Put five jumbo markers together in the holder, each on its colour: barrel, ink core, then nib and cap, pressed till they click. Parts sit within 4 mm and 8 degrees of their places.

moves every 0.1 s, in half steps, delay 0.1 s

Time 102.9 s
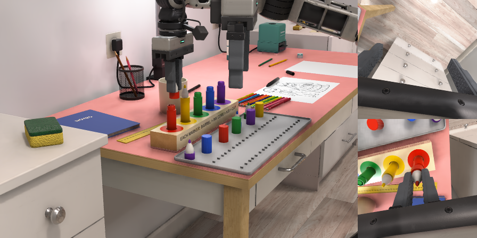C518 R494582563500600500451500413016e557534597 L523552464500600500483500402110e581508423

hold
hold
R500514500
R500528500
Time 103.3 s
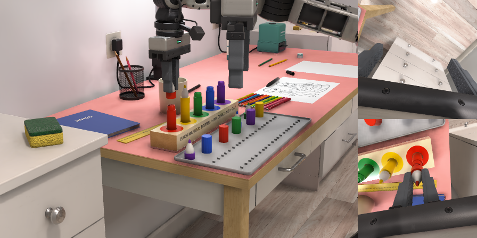C518 R492582564500600500451500413016e557534596 L523552464500600500483500402110e581508423

R500526500
R500514502
R500510500
R500512500
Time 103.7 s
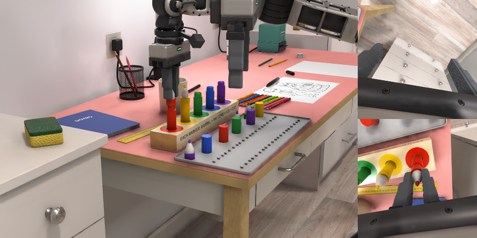C518 R492587564500600500451500413016e556536597 L523552464500600500483500402110e581508423

hold
hold
hold
R500518500
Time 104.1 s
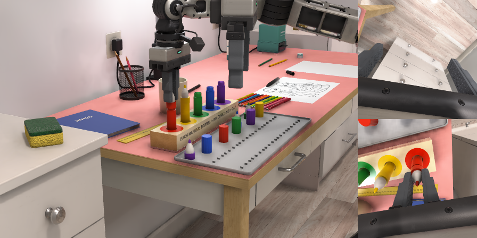C518 R492588564500600500451500413016e556537598 L523552464500600500483500402110e581508423

R500536500
R500540502
R500548500
R498550500
